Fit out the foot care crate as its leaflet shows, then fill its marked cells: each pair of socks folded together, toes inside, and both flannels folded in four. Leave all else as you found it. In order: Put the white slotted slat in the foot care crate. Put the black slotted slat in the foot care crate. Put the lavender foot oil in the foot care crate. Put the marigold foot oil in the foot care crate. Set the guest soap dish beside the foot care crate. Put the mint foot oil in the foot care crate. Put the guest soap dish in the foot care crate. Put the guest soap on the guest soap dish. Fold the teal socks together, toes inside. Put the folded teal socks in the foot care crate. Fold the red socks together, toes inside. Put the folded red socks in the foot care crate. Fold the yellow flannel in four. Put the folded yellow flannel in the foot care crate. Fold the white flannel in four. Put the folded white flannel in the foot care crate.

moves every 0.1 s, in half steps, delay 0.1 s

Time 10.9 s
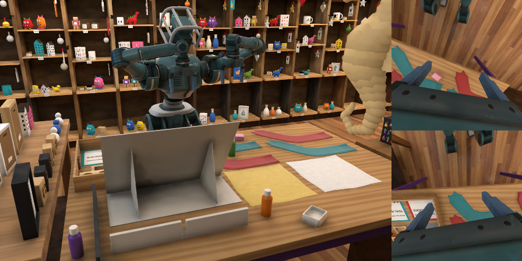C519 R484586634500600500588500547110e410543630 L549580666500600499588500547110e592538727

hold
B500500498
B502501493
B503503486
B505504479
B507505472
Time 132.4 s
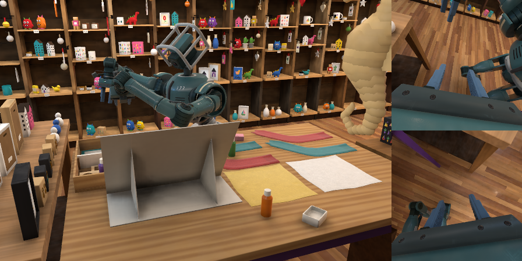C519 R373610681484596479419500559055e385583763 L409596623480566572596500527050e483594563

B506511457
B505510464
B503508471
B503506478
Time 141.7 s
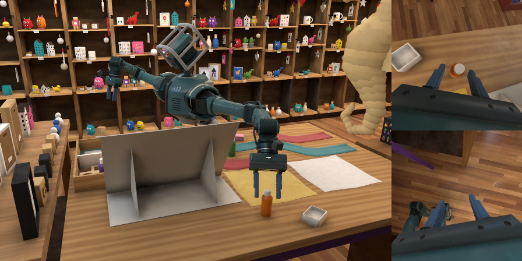C519 R376610695481597482431500572055e401583773 L555628454494581442401500511053e560593560

L499510492500500500497
L499508494
L501508494
L499510494
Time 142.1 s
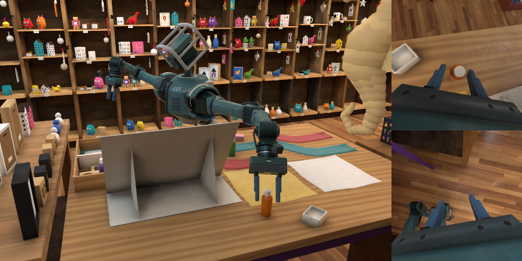C519 R376610695481597482431500572055e401583773 L555629452494581442401500511050e559593558

L499508494
hold
hold
hold
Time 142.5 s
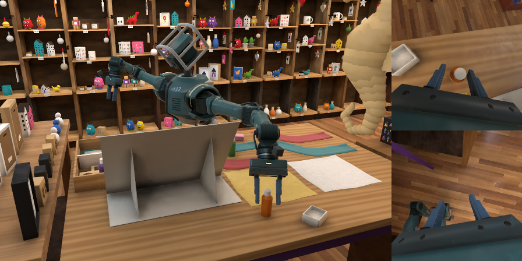C519 R376610695481597482431500572055e401583773 L555630451494581442401500511050e558593558

L500500500500500500495
hold
L500500500500500500495
L500500500500500500495
L500500500500500500495
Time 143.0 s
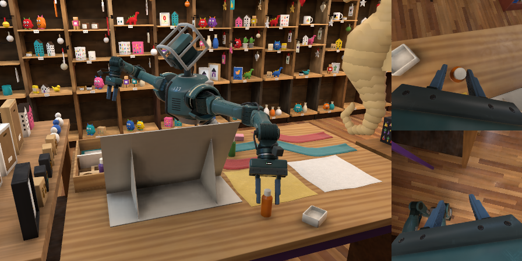C519 R376610694481597482431500572055e401583773 L555630451494581442401500511043e558593558

L500500500500500500495
L500500500500500500495
L500500500500500500495
L500500500500500500495
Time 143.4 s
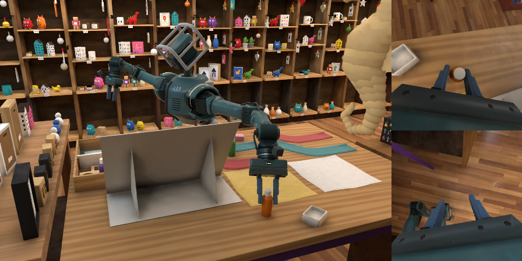C519 R376610695481597482431500572055e401583773 L555630451494581442401500511031e558593558

L500500500500500500495
hold
L500500500500500500495
L500500500500500500504
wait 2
L501488504
L501474506
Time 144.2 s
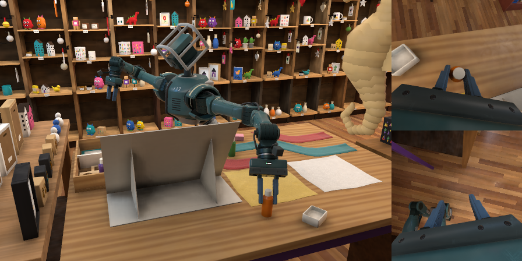C519 R376610694481597482431500572055e401583773 L555630452494581442401500511031e558593558

L503464508
L503464510
L505464518
L502460530500502500500
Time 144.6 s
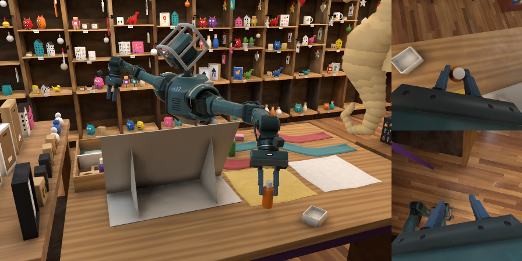C519 R376610694481597482431500572055e401583773 L555622454494581442401500511031e560592559

L503456548500508500500e540498535
L503450562500512500500e548500548
L502448570500514500500
L501448575500514500500
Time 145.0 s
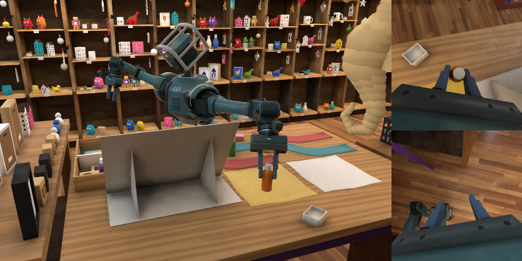C519 R376610694481597482431500572055e401583773 L556612466490581442402500517031e569591568

L497450577500514500500
L493450578502516502500
L479456574502520502500e526500539
L462462570500526500500e521504533
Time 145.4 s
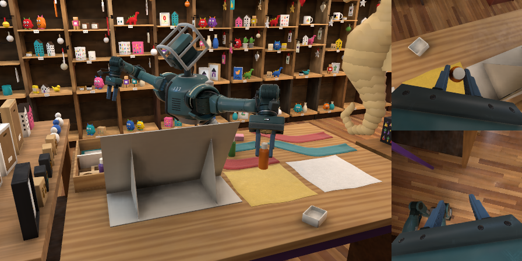C519 R376610695481597482431500572055e401583773 L554602482483581443404500529031e577590579

L446468569500528500500e516506526
L437470566502530502500e511508519
L431472565502532502500e505508509
L429474565502534500500
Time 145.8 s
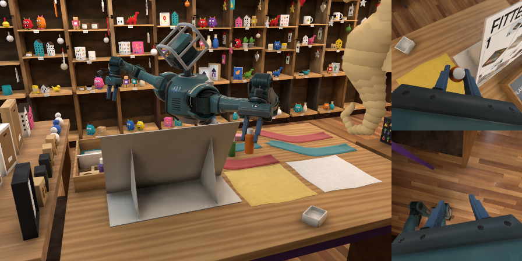C519 R376610694481597482431500572055e401583773 L542595496472581448412500548031e579591583

L431474567500532500500
L431472565500532502500
L429474563502532502500
L430478557502530500500e491504483
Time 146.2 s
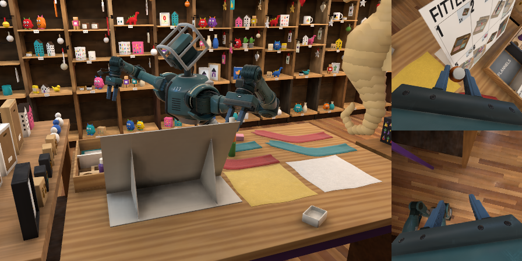C519 R376610695481597482431500572055e401583773 L527590509461581456425500567031e580591583

L455486535500520500500
hold
hold
L500500500
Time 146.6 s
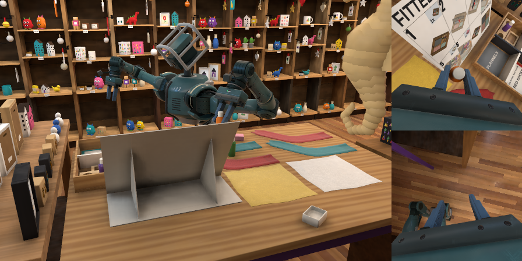C519 R376610694481597482431500572055e401583773 L521588514457581459431500573031e579592582

hold
Le494514489
Le486530474
Re500500498 Le481538468
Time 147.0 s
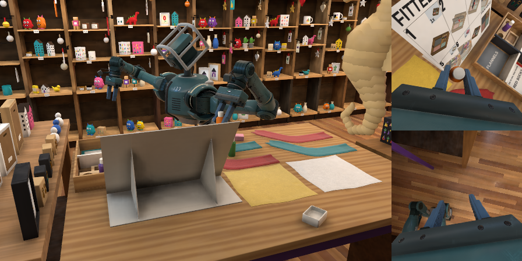C519 R376610695481597482431500572055e401583773 L521588514457581460431500573031e578595579

L500498500e479534469
Le477530469
L500498500e480528475
Le488516486
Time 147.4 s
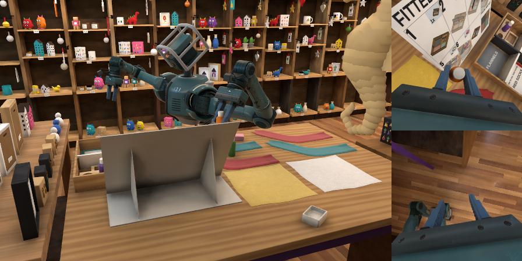C519 R376610694481597482431500572055e401583773 L521588514457581460432500573031e573602573

hold
hold
hold
L464494515500510500500
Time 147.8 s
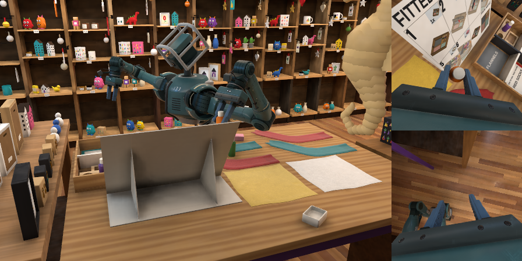C519 R376610694481597482431500572055e402583773 L521588514457581460431500573031e573602573

L429486529500522500500
L410484534500528500500
L410486532500528500500
L409486530500526500500
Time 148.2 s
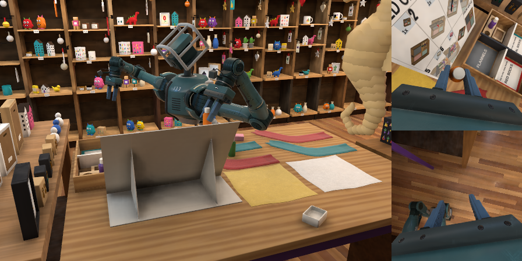C519 R376610695481597482431500572055e402583773 L507585519452581467443500582031e569600568

L407486528500526500500
L409488528500526502500
L411488529500526502500
L411486529500526500500
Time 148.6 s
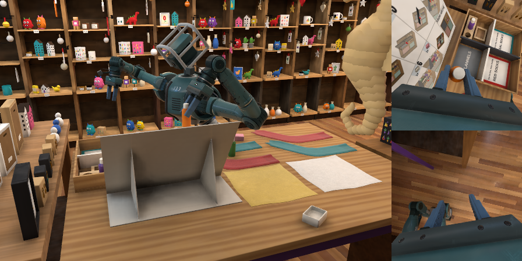C519 R376610694481597482431500572055e402583773 L485582526446581477462500592031e558595558

L409486528500528500500
L409486528500528502500
L411486529500526502500
L415490525500526500500
